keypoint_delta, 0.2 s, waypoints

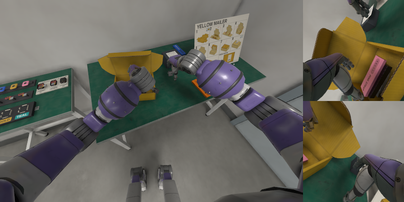R 122 418 455, 7 97 22, -27 -20 94, 86, tips 15 -4 124, 21 97 125, 4 97 125, -13 97 122. L -109 420 387, -53 83 19, -11 15 -98, 82, tips 15 1 125, 21 -95 126, 4 -95 125, -13 -96 122. Base. Head -4 59. Camera 1316, 0 86 52, 100 0 0

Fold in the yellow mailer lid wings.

R492497459532498567478463542t500500500i500500500m500500500r500500500 L471500468474490573536463559t500502500i500498500m500498500r500498500 B500500500
